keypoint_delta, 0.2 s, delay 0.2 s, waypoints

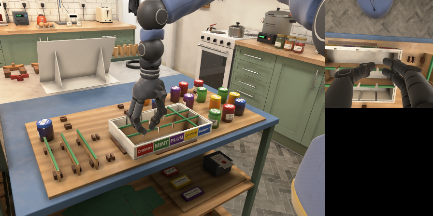R -33 424 740, -3 100 -2, -84 -3 -55, 17, tips 0 -20 176, 15 19 178, -15 19 178. Base. Camera 525, 2 43 90, 100 -5 0

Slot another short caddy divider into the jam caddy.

R481500486489500498496499503t500500500i500500500m500500500 B500500500
